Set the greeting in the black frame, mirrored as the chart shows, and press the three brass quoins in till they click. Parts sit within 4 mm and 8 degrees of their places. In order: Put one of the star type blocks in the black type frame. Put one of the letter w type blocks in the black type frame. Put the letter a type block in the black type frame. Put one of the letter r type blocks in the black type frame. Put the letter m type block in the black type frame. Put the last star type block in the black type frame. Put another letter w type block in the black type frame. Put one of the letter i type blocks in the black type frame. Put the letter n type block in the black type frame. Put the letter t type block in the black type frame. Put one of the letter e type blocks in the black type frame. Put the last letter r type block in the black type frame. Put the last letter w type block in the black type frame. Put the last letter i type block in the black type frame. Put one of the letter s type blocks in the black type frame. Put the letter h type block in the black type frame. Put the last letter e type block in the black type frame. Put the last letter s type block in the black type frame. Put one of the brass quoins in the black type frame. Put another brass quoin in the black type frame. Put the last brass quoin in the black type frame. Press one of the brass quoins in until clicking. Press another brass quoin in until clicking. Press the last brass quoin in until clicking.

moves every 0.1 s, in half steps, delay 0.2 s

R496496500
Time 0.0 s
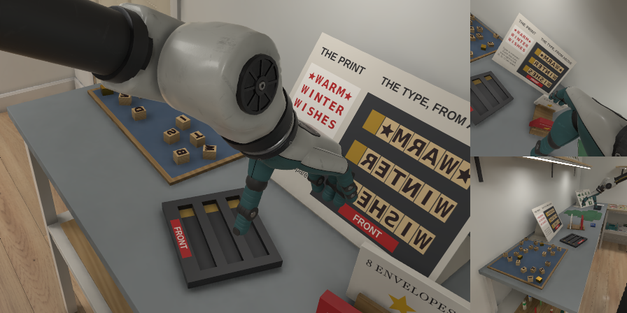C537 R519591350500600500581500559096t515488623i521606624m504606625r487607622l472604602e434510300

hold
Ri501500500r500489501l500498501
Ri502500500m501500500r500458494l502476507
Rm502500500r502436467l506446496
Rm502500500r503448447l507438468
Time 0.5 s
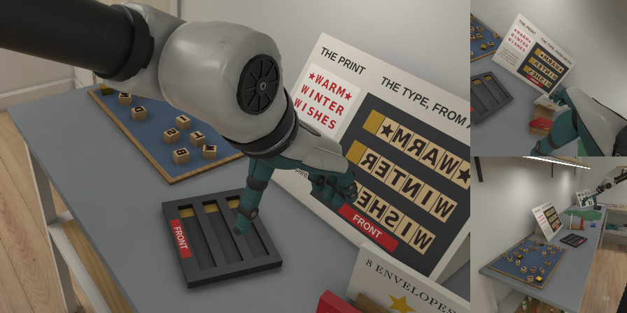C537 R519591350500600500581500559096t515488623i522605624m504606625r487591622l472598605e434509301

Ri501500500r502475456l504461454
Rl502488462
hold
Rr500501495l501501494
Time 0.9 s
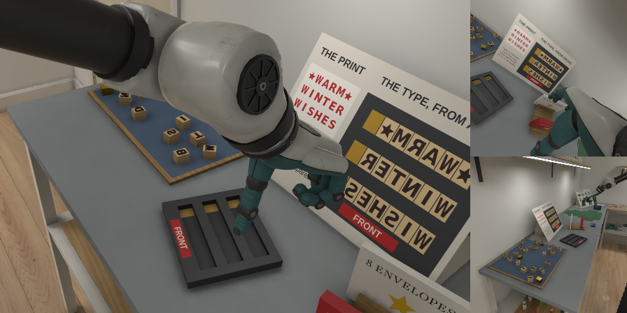C537 R519591350500600500581500559096t515488623i524605624m506606625r490539571l478538565e434509301

R494504501r500500498l500500498
R494518501r500500498e501526494
R496530500r500500498e503544490
R496534500r500500498e501552488
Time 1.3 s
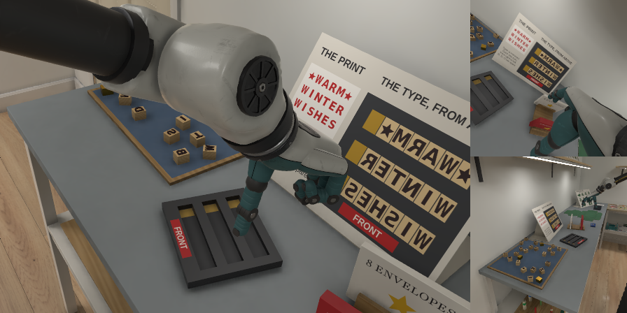C537 R519592350500600500581500559096t515488623i524605624m506606625r490539568l479539560e434511300

R496514500r500501499e499536486
Rr500501499
hold
hold
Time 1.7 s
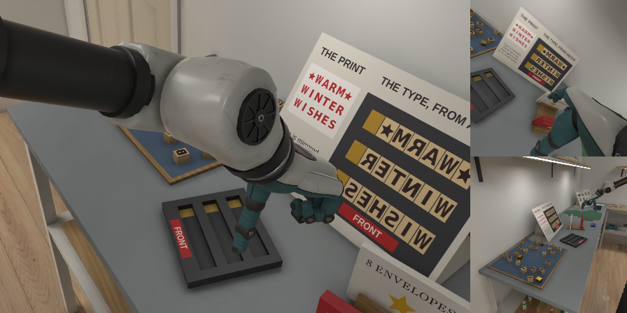C537 R519597350500600500581500559096t515488623i524605624m506606625r490540566l478539560e434518298

hold
hold
hold
hold
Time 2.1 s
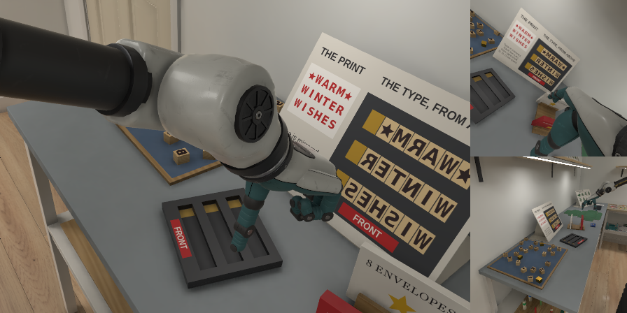C537 R519597350500600500581500559096t515488623i524605624m506606625r490540566l478539560e434518298

R490500497
R483506491500498502500
R475512488499496506500
R471516487499494506500
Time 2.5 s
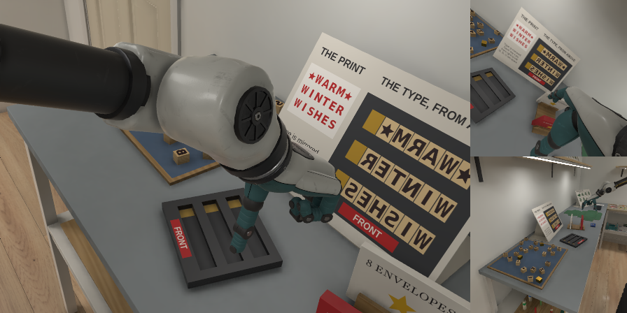C537 R518598349499600500581501559096t515488623i524605624m506606625r490540566l478539560e434520296

R463522487499490508500
R457526490499488508500
R451528492499486508500
R446530499501484510500
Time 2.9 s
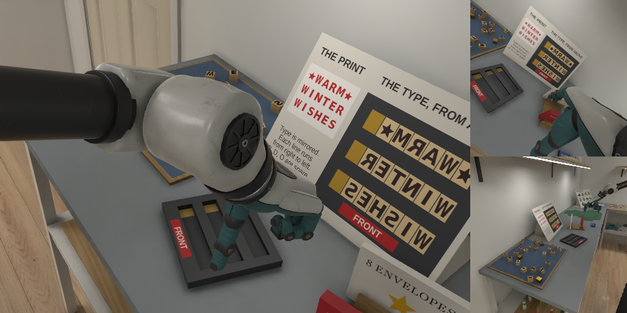C537 R511603346494600499577506564096t515488623i524605624m506606625r490540566l478539560e432527289

R444528507501482510500
R443526515501478506500
R444524525502476504500
R445522533502474504500e490596479
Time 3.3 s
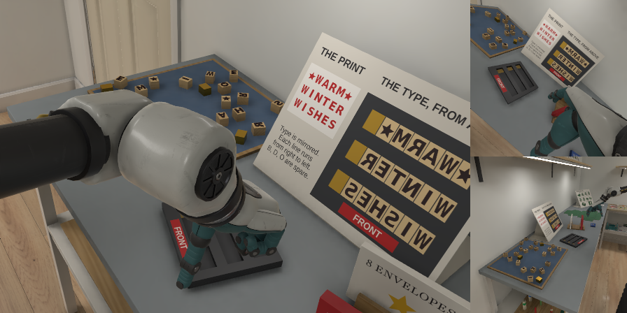C537 R500609347488599498567510573096t515488623i524605624m506606625r490540566l478539560e429543279

R447516537502472502500e493588491
R450510545502472498500e494596497
R454502548504472496500e497598508
R456500548504474496500
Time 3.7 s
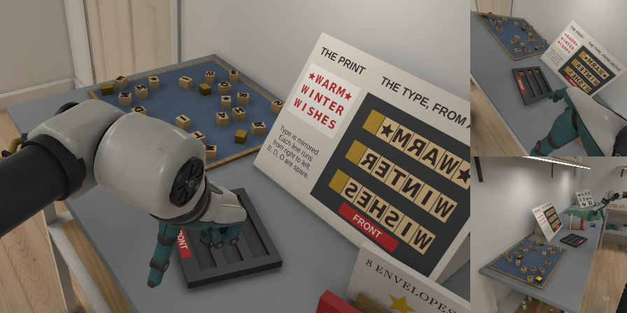C537 R490613355488599498552508585096t515488623i524605624m506606625r490540566l478539560e428562277

R462494548503476494500
R468492545503478492500
R474488542503480492500
R477486536503482492500
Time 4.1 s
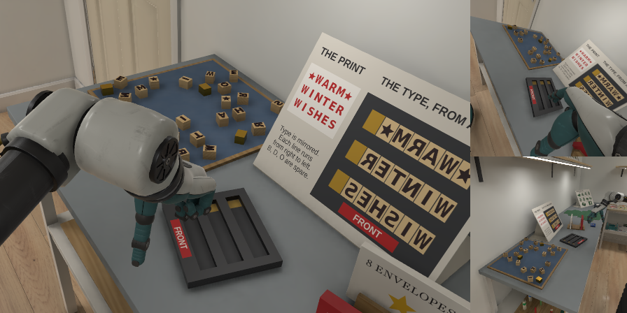C537 R482613364493600498536504593096t515488623i524605624m506606625r490540566l478539560e428580281

R481488530503486494500
R484490523501490494500
R489490517502494496500
R493492511
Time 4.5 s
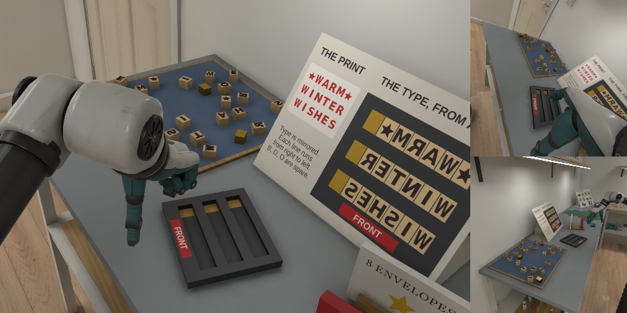C537 R478611370499600500526500597096t515488623i524605624m506606625r490540566l478539560e429589286

hold
R498498502
hold
hold
hold
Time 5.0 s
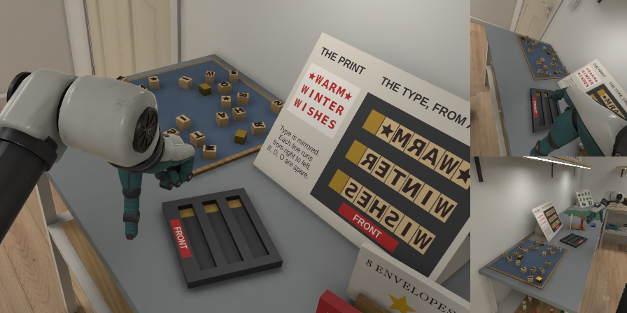C537 R478611371499600501525500597096t515488623i524605624m506606625r490540566l478539560e429590287

hold
R496496502
R496494504
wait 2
R498496502
hold
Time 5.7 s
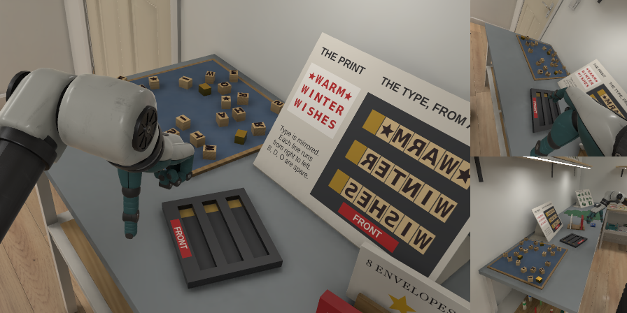C537 R477610372499600501525500597096t515488623i524605624m506606625r490540566l478539560e429590288

hold
B502505501
B507515503
B513528505
B519539507
B523548509
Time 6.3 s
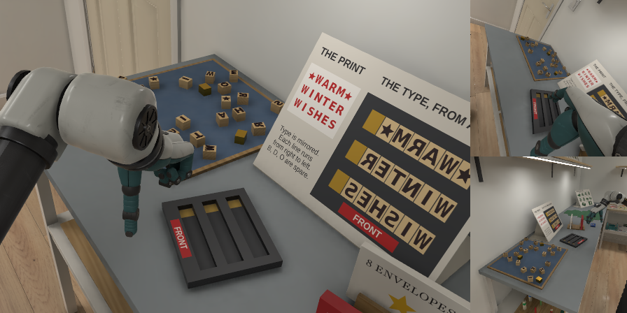C537 R477610375499600501524499597096t515488623i524605624m506606625r490540566l478539560e429591295

B525554511
B526556511
B526556511
B524551510
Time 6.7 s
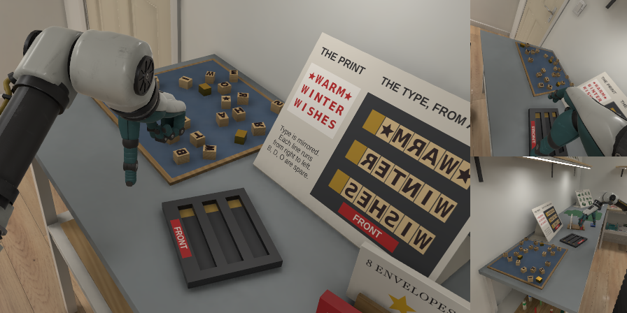C537 R472610404499600501521500598096t515488623i524605624m506606625r490540566l478539560e426591322

B521545509
B517537507
B512526505
B507513502
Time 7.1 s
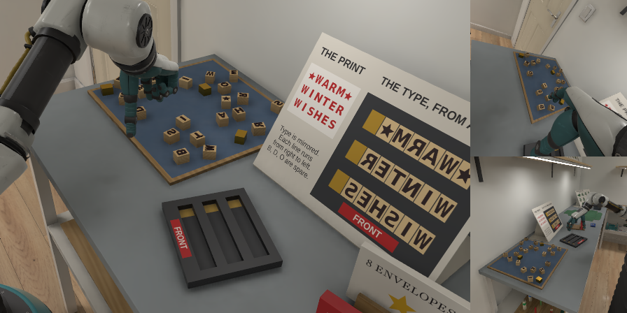C537 R467610431499600500519500598096t515488623i524605624m506606625r490540566l478539560e423590345

hold
hold
hold
hold
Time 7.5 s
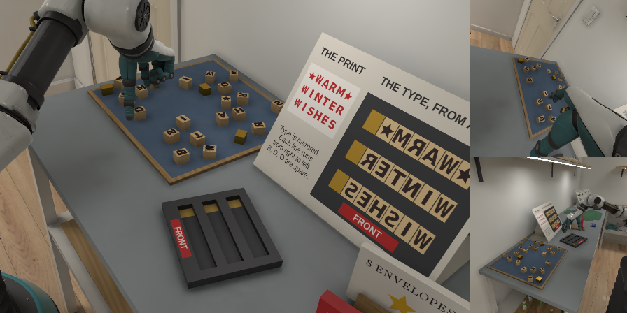C537 R465610437499600500518500598096t515488623i524605624m506606625r490540566l478539560e423589349

hold
hold
hold
hold
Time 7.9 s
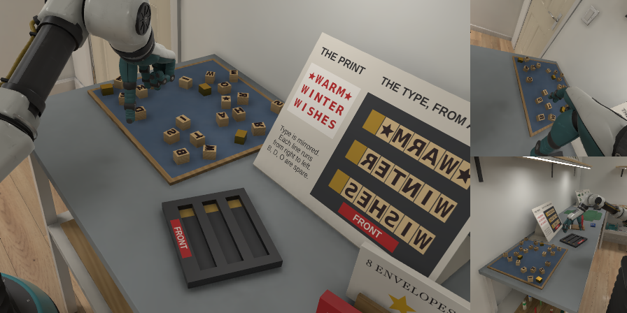C537 R465610437499600500518500598096t515488623i524605624m506606625r490540566l478539560e423591350

hold
hold
R496504522500496500500t500506501i500491501m500493500
R496510545500494500500t500512501i500485501m500488500
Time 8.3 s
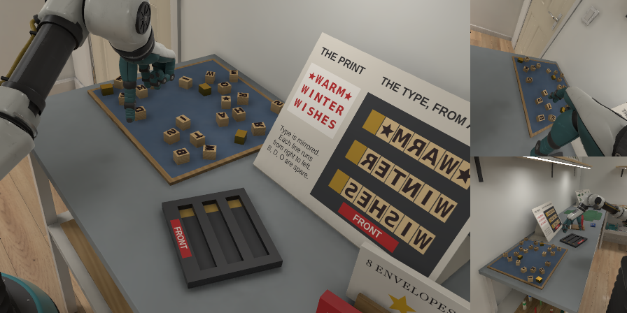C537 R465610437499600500518500598096t515488623i524605624m506606625r490540566l478539560e423590350

R495514563500492498500t500513501i500486501m500488500
R494518573498490498500t500513500i500489500m500488500
R493520579498488498500t500512500i500489500m500488500
R492522587500486500500t500513500i500490500m500488500
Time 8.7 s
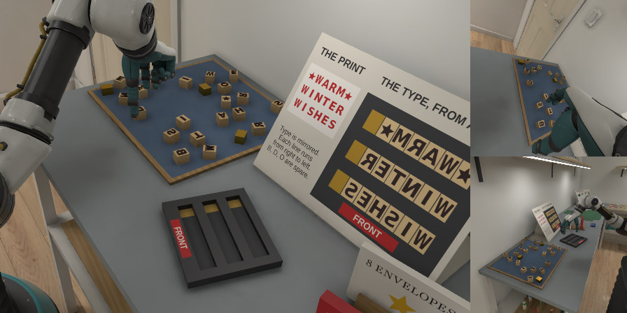C537 R465613446500600501514499599078t515500624i524591626m506594625r490540566l478539560e422612374

R491526599500484500500t500513500i500489500m500488500
R490530611500482498500t500511500i500489500m500488500
R488532617500480498500t500509500i500495500m500493500
R488532619500480498500t500502500i500496500m500495500
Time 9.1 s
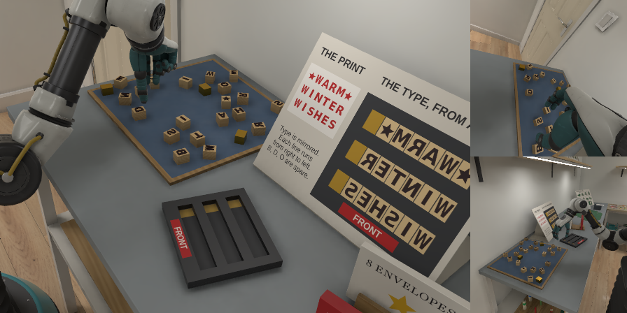C537 R464619465499600500503500600048t515515624i524577626m506579625r490540566l478539560e416621409

R488532619500482498500t500502500m500497500
R488532619500482498500t500504499i500495499m500496499
R490532619500482498500t500501500i500499500m500499500
R490532619502480498500t500507499i500496499m500496499l501500499
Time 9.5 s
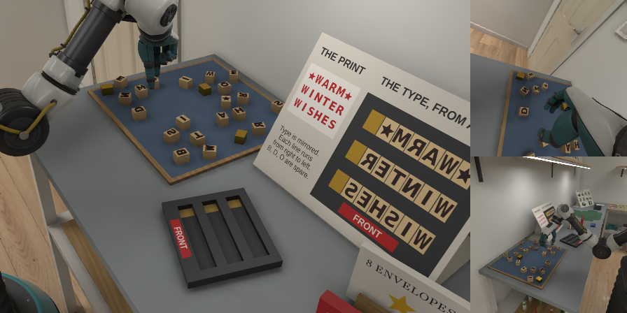C537 R462627490499600500489500599037t515520624i524572626m506572625r490540566l478539560e408616435

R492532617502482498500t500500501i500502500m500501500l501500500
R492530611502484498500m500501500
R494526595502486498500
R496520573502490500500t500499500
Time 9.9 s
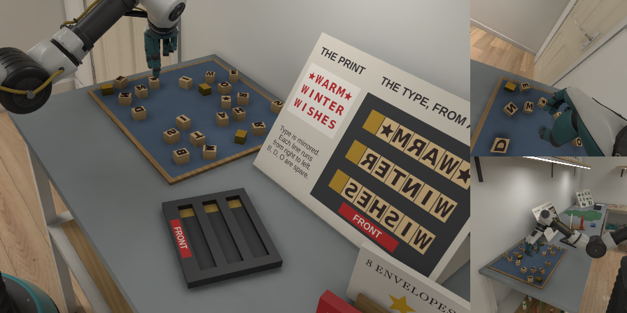C537 R460634514500600499475501597031t515524624i524570625m506570625r490540566l479539559e408604450

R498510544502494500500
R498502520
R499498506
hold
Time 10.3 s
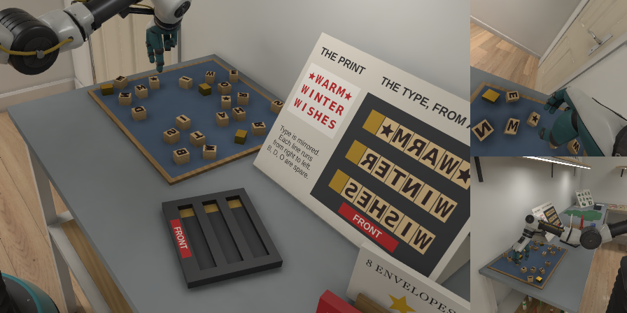C537 R460638528500600499468501595034t515523625i524572625m506572625r490540566l479539560e410593456

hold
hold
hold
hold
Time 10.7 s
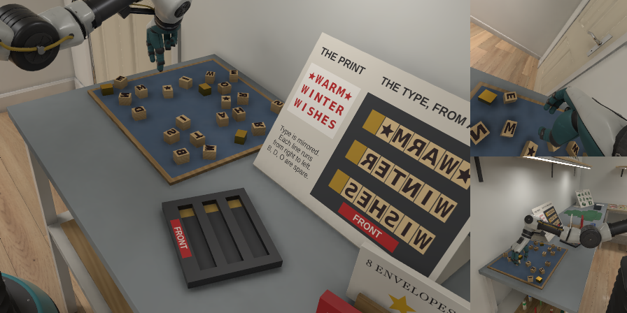C537 R460638528500600500468500595034t515523625i524572625m506572625r490540566l479539560e410593456

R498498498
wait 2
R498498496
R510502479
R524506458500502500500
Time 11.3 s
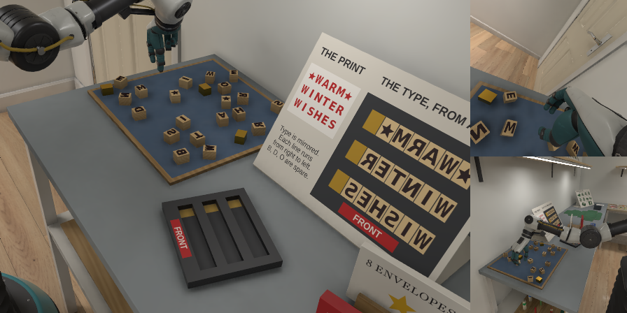C537 R460638528500600500468500595034t515523625i524572625m506572625r490540566l479539560e410594456

R541512438
R548516428502504500500
R541514438
R526512458
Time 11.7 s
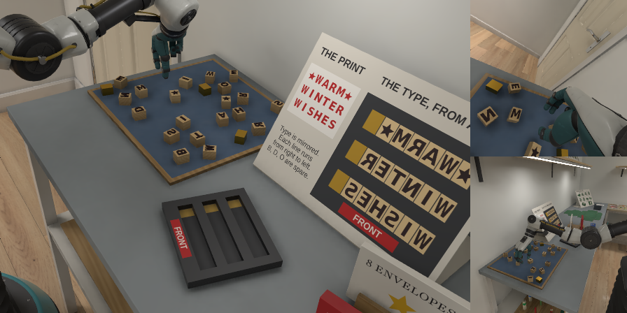C537 R466641519500600500469500595034t515523625i524572625m506572625r490540566l479539560e414599449

R510522481
R501538494
R496530500
R496512500
